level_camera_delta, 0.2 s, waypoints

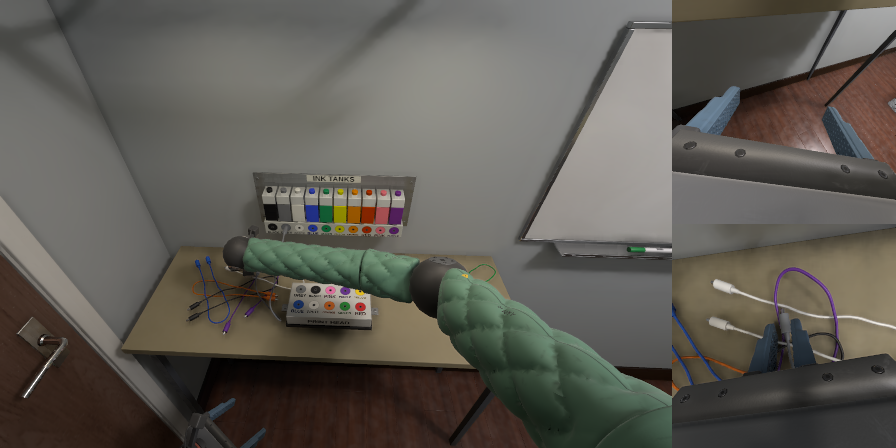R -256 775 693, -5 85 53, 100 0 9, 18. L -218 861 281, 53 50 69, 80 0 -60, 100. Base. Camera 1673, 0 65 76, 100 0 0

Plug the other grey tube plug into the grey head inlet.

R500515507496501499500 L500500500 B500500500
